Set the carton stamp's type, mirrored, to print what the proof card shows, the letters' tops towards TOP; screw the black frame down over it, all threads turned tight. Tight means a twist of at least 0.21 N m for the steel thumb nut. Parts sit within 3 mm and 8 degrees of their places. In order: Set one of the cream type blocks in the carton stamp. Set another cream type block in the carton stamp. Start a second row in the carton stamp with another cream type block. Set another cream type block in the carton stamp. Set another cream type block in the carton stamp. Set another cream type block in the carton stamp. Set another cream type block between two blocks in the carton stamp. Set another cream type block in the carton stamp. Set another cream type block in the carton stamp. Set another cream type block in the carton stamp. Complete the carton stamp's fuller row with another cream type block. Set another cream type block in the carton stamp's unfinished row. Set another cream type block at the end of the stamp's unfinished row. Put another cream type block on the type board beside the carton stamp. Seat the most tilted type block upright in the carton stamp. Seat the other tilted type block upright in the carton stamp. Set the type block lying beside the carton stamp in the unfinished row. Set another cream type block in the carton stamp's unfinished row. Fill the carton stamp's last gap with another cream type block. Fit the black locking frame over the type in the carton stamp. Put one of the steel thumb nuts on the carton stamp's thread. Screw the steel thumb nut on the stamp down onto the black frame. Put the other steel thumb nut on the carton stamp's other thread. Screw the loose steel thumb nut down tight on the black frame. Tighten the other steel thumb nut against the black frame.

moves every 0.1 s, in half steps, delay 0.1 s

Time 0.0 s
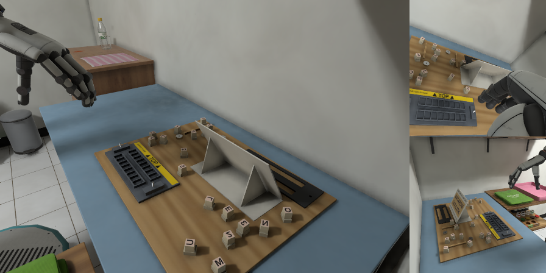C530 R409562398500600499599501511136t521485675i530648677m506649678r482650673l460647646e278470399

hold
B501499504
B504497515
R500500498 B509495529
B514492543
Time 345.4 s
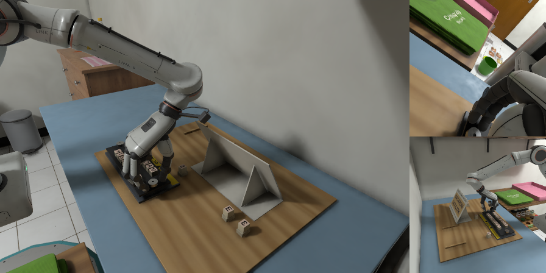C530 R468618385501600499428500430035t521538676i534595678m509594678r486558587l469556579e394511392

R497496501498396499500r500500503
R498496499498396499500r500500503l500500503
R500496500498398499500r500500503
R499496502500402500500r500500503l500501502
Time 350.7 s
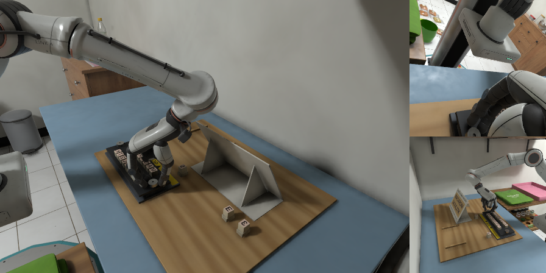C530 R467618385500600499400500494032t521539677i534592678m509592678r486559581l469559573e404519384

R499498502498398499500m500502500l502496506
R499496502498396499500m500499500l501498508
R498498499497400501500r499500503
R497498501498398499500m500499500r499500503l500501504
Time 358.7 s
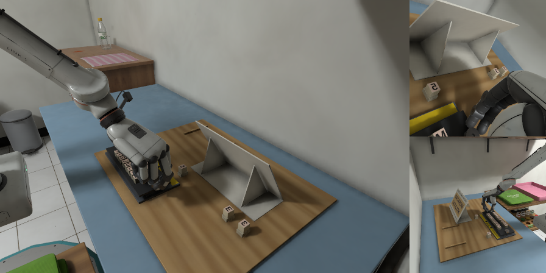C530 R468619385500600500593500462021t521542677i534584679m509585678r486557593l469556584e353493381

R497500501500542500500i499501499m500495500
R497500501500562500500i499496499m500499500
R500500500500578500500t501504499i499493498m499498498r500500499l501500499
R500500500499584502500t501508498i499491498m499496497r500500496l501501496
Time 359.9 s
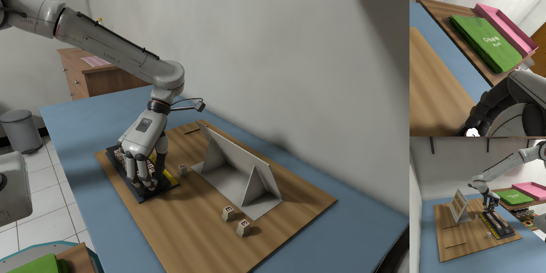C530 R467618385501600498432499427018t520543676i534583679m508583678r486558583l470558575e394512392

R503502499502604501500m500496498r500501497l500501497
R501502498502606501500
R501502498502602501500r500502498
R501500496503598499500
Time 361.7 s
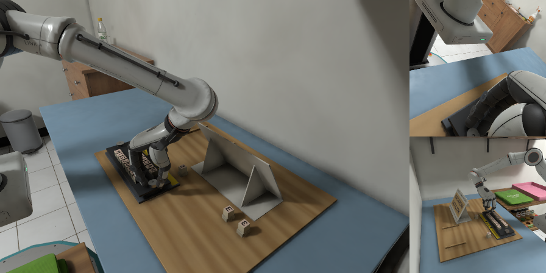C530 R467618385499600499406500534023t520542676i535586679m509586678r486560580l469559572e404519380

R498498499498408499500t501496500i499508499m500509499r500496504
R498498499498400499500t501499500r500498508l501497507
R499498502497396501500t501502500m500502500l501498505
R499498502497394501500r500500505
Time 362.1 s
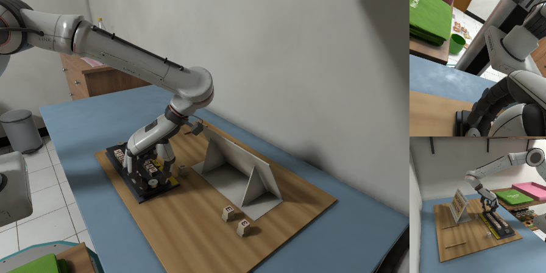C530 R468618384501600499407501463035t520538676i534593678m508595677r486557586l469556577e400516389

R499498502498396499500r500500503l500500502
R497496501498396499500r500500503l500500502
R497496501498396499500r500500503l500500502
R498496499498398499500r500500503l501500502
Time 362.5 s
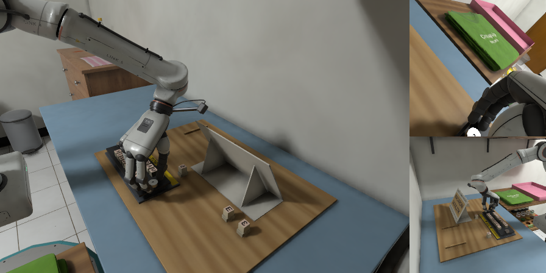C530 R468618385500600500461500408033t521539676i534594678m508594678r486557590l469556580e386505393

R497496501499400497500r500500503l501500502
R497496501499404497500l501500502
R497498501501408498500l500500502
R497498501501410498500l500500502
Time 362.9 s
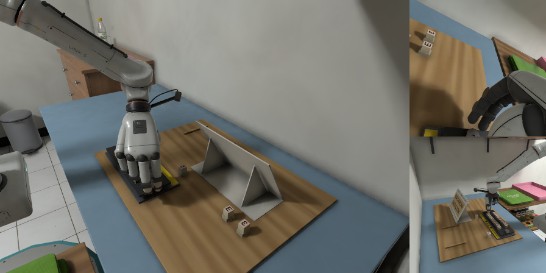C530 R468618385500600499535499406033t521540676i534594678m509594678r486557593l470556583e368497388

R497496501501414498500
R496496500501420498500
R496498500501430496500
R498498499503448497500
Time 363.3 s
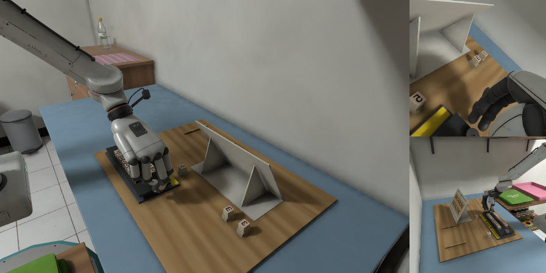C530 R468618385499600499584500446033t521540676i534594678m509594678r486557594l470556584e355493382

R500496500503472499500
R500496500501490498500
hold
hold
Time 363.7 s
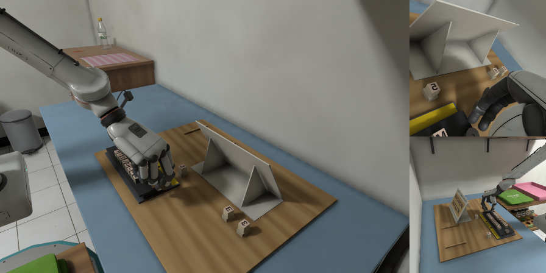C530 R467618385500600499593500463033t521540676i534594678m509594678r486557594l470556584e353493381

R499502497503494499500t501502500i500498500m500498500
R499502497501490498500t501504500i500496500m500495500
R499500497501492498500
Rt500503500i500496500m500495500
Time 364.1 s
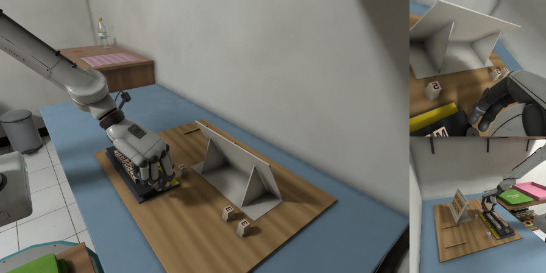C530 R467619385500600499595499467028t521542676i534591678m508591678r486557594l470556584e353492381

Rt500503500i500496500m500495500
R500500500500504500500t500498500i500496500m500495500
R499500502499516502500i500496500m500495500
R499500502499532502500i500495500m500495500
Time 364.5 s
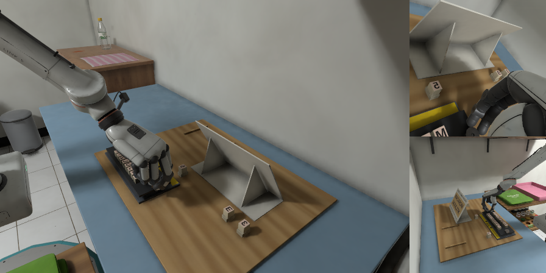C530 R467619385500600500594500465022t521543676i534587678m508585678r486557594l470556584e353493381

R500500500500554500500t500501500i499500500m501500500
R498500499500570500500t500505499i499499499m500499498r500500499l501500499
R498500499500582500500t501509499i499498499m500497498r500500496l501500496
R500500500497590501500t501510498i500496499m499495498
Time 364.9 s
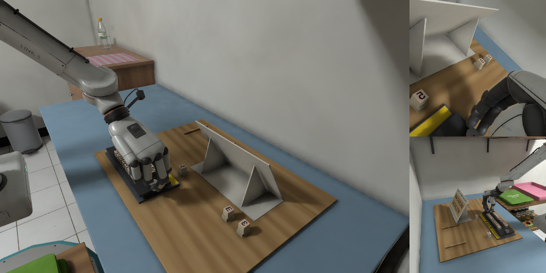C530 R468618385501600500570500429021t521542676i533585678m509584678r486557593l470556584e361494385

R502500501497594501500t502509498r500500496l501501496
R502502501499598502500t503510498i500496499m500495499r499500496l501501496
R502502501499604502500r499500496
R502502501499606502500r500501496l500500497
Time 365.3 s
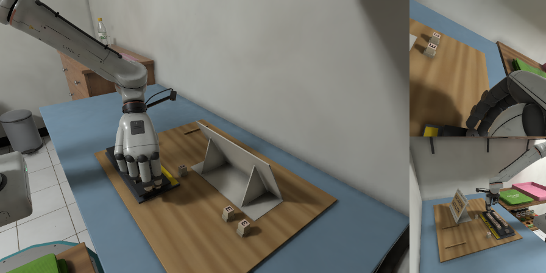C530 R468618385502600499505499400018t519544676i534584677m509583678r486557587l470557578e379502392

R503502499501608503500t504510498r500501496l500500497
R501502498501608503500m500495498r500501496l500501497
R501502496502608501500i499496499r500501496l500501497
R501502496502610501500
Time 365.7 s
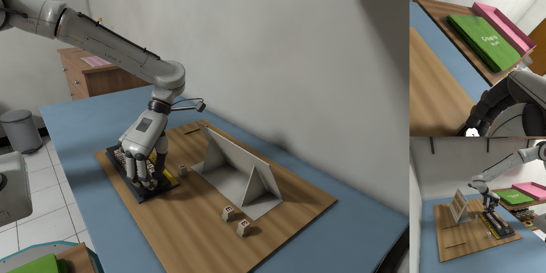C530 R467618385501600498430499429018t520544676i534584678m509583678r486558583l470558575e397513392

R501502496502610501500t505509498r499502498l500501498
R501502496502608501500
R500502496503604499500
R500502494503596499500r500502499
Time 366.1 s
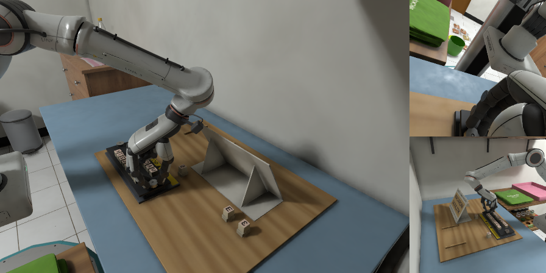C530 R467618385499600497400500503018t521545676i534584678m509583678r486559580l469559573e404520383

R500502494503580499500
R498502493503560499500
R498500495503534499500
hold
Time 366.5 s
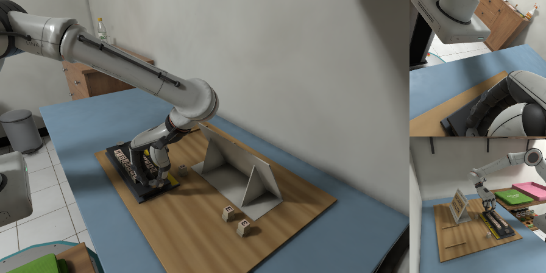C530 R467619385498600498416500554018t521545676i534584678m509583678r486561580l469559572e403518377

hold
Rt503507499i499497499m500496499
Rt501502500i500499500m500499500
Rt500499500i500501500m500501500
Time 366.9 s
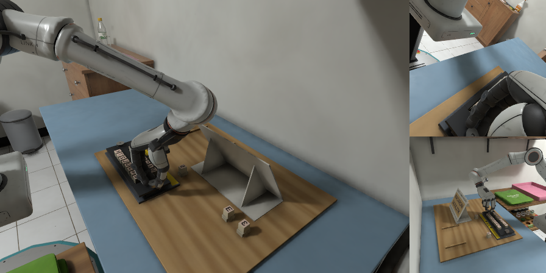C530 R467618385498600498417499556020t521544677i534585678m509584678r486561580l469559572e403518376

Rt500499500i500501500
Rt500498500i500502500m500502500
Rt500497500i500503500m500502500
Rt500494500i500507500m500508500r500499502l500499502
Rt500491500i500511500m500515499r500496505l501497504
Rt501494500m500516499r500497509l501498507
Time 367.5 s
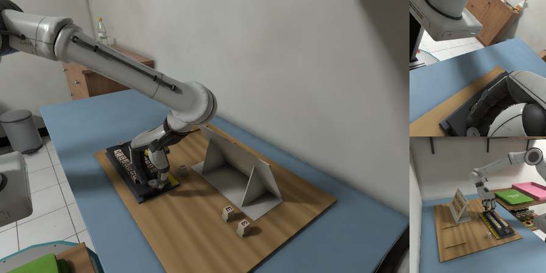C530 R467619385498600498417500556029t521539677i534590678m509589678r486560581l469558573e403518376

Ri500506500m500512499r500500506l501499505
Ri500503500m500501500r500500504l500499503
Ri500503500m500496501r500500503l500500502
R498496499l500500502
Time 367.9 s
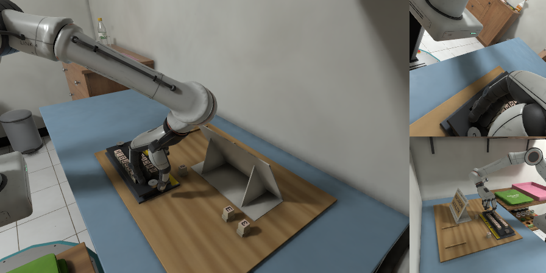C530 R467619385498600498417500556044t521534677i534598678m509602677r486558588l469556579e403518376

R498482499r500500503l501500502
R498466499i500499500r500500503l501500502
R497458501r500500503l501500502
R497460501l500500503
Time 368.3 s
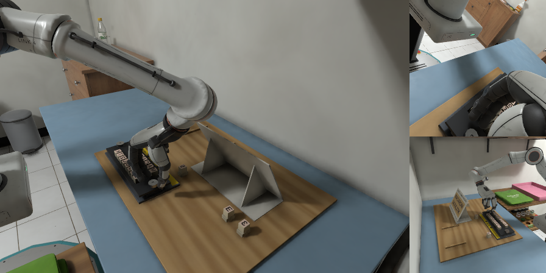C530 R467614385499600498417500556043t521534677i534599678m509598678r486558592l470556582e401516376

R498474499i500499500
hold
hold
hold
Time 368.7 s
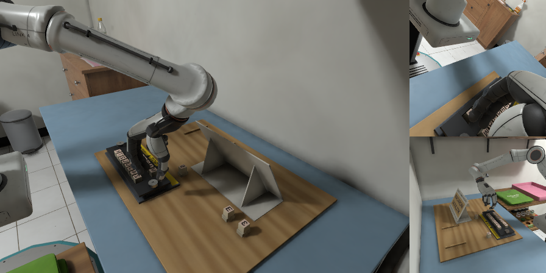C530 R467610385499600498417500556043t521534677i534598678m509598678r486558594l469556585e400516376

R497498501
Rt500495501i499508502m500494497
Rt499480503i496524504m498476480
Rt500468502i495539501m499466456
Rt500458498i492539497m500471443
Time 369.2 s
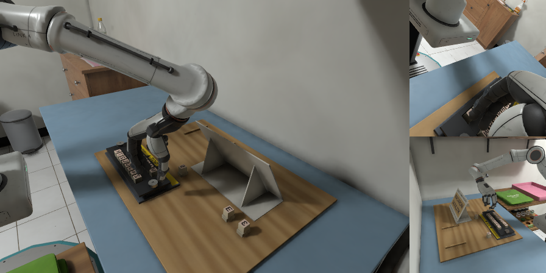C530 R467610385498600498417500556055t521522679i532615682m507581665r486558594l469556585e400516376

Rt501468496i492525495m502490456
Ri493512496m501499472
Rm501500488
Rm500499494
